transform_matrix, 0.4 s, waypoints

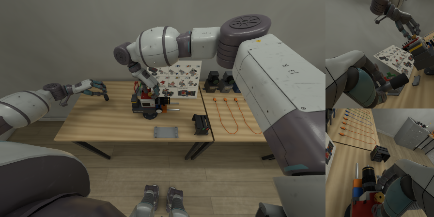R 559 156 227, 4 9 -100, -38 -92 -10, 36, tips 21 30 153, 34 86 155, 9 87 154. L 590 515 156, 40 -50 -77, -47 61 -64, 14, tips 22 -39 153, 34 -73 155, 9 -74 154. Base. Head 8 54. Camera 101 10 718, 58 8 -81, 14 -99 0
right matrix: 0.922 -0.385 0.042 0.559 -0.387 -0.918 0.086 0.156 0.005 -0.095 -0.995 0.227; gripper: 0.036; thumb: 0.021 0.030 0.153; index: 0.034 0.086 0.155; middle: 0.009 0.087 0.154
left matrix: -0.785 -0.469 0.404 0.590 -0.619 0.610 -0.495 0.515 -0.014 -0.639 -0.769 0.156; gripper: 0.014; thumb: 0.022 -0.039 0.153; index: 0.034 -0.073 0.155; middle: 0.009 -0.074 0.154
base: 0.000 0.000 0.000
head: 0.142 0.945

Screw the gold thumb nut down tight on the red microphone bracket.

right matrix: 0.921 -0.387 0.044 0.559 -0.389 -0.917 0.085 0.155 0.008 -0.095 -0.995 0.225; gripper: 0.037; middle: 0.009 0.086 0.154
left matrix: -0.785 -0.469 0.404 0.590 -0.619 0.610 -0.496 0.515 -0.013 -0.639 -0.769 0.156; gripper: 0.000; thumb: 0.024 -0.057 0.148; index: 0.032 -0.064 0.152; middle: 0.008 -0.066 0.151
